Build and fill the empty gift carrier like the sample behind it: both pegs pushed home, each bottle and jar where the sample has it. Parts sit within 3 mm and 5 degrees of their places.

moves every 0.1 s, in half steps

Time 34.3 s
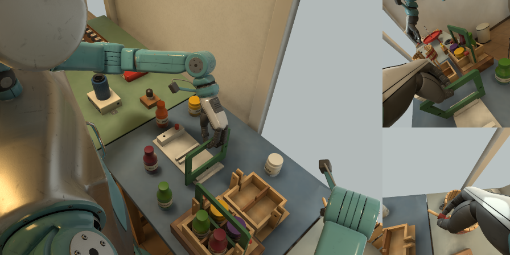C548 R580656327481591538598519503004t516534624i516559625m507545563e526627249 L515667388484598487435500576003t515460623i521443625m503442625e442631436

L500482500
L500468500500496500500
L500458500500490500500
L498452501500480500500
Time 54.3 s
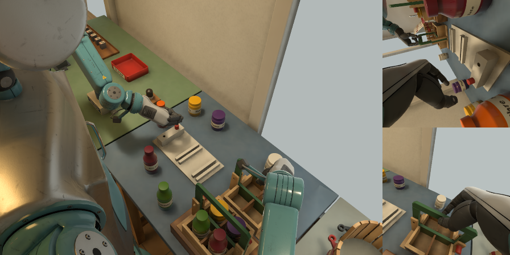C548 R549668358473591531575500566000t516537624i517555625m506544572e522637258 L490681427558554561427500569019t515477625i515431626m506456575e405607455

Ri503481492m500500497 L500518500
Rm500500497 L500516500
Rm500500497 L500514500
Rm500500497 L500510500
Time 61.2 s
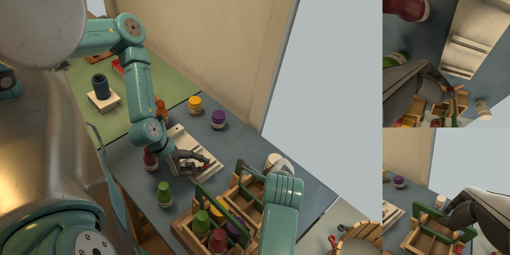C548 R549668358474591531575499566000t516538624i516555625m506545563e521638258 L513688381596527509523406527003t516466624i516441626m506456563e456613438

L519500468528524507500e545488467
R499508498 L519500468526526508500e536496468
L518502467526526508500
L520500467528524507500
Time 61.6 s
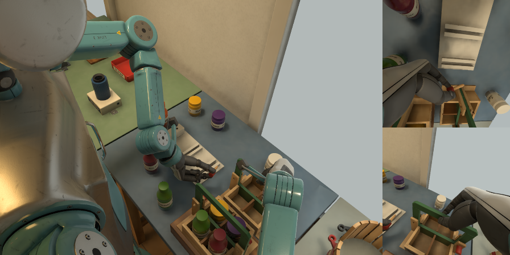C548 R549668358474591531575499566000t516538624i516555625m506545563e521638258 L517688373595531496531405502003t516466624i516441626m506456563e465610430

L520500467528524507500e539488458
L519500468528524507500e523504468
L519500468526524505500e514516472
L517500470525524506500e512516473
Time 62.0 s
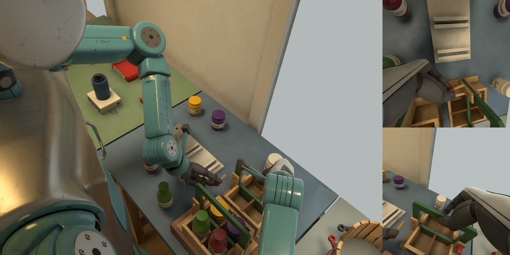C548 R549668358474591531575499566000t516538624i516555625m506545563e521638258 L521688366592537486534409477003t516466624i516441626m506456563e471610422

L516500471525522506500e514512472
L513500478518518504500e512508476
L508500484511512502500e506508485
L504500495506504501500e501506494
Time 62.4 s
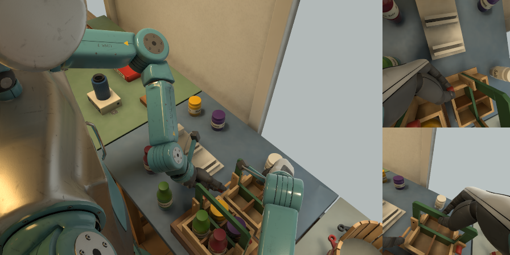C548 R549668358474591531575499566000t516538624i516555625m506545563e521638258 L523688362589542481533413463003t516466624i516441626m506456563e473613418

L502500499
hold
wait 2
L501500502
L504500502500502500500e492510506
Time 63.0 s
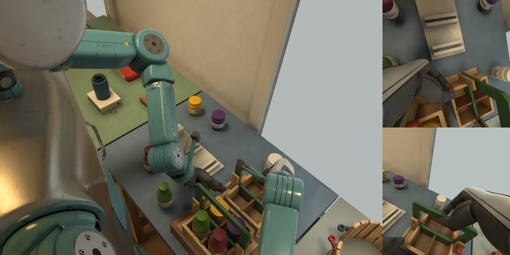C548 R549668358474591531575499566000t516538624i516555625m506545563e521638258 L523688362589542481533413463003t516466624i516441626m506456563e473613418

L506500505e488514511
L507500510500502500500e487512512
L508500511e488510511
L509500508e489510508
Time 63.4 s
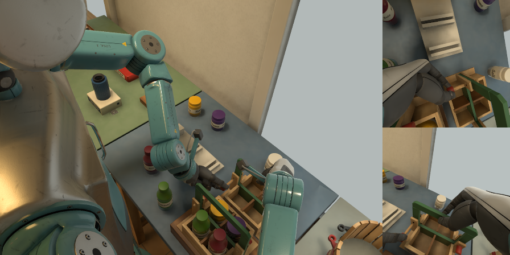C548 R549668358474591531575499566000t516538624i516555625m506545563e521638258 L525688363589542480532413462003t516466624i516441626m506456563e471615420

L508502507e489512508
L509500508e490510507
L509500508e494504505
L510500507
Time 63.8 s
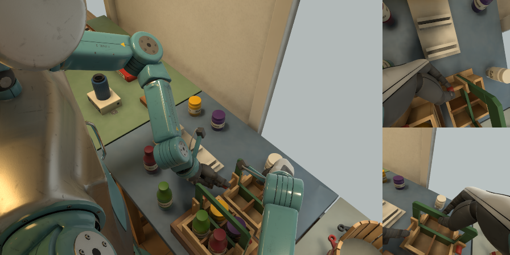C548 R549668358474591531575499566000t516538624i516555625m506545563e521638258 L526688365589542480532413462003t515466624i516441626m506456563e469617421

L509502508t503489497m500499499
L508502507
L509500508
L509500508
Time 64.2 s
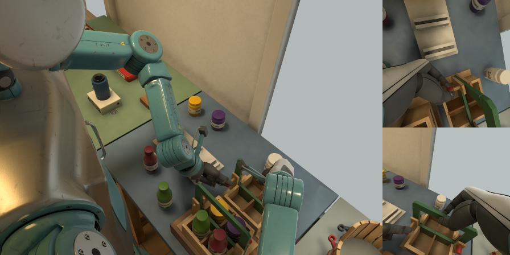C548 R549668358474591531575499566000t516538624i516555625m506545563e521637258 L528688366589542480532413462003t516467625i516441626m506455562e469617422

L509502508
L509502508
L509500508
L512500509
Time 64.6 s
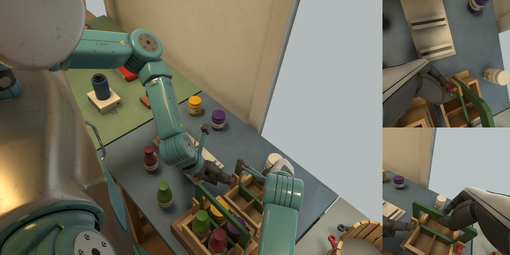C548 R549668358474591531575499566000t516538624i516555625m506545563e521637258 L529688368589542480532413462003t515467625i516442625m506455562e469616422

L510502507
L508502507
L506502505
L505502504
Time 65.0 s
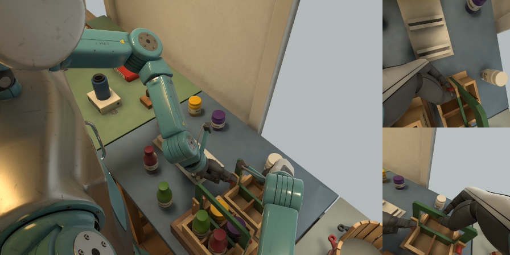C548 R549668357474591531575499566000t516538624i516555625m506545563e521637258 L531688369589542480532413462004t516467625i516442625m506455562e469615423

hold
Li501509497
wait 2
L501500502
hold
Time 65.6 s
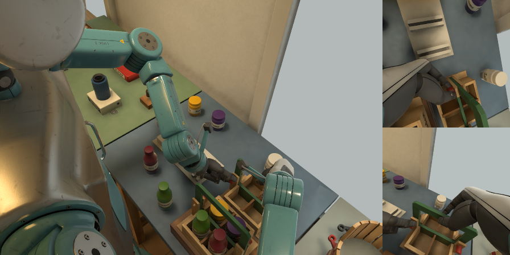C548 R549668358474591531575499566000t516538624i516555625m506545563e521637258 L531688369589542480532413462004t516467625i516442625m506455562e469615423

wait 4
Rt500520492
hold
Lt502491498i501507498
Lt500498499i500502499
Lt500501500i500499500
Lt500501500i500499500
L500500500t501502500i500498500
Lt501502500i500497500
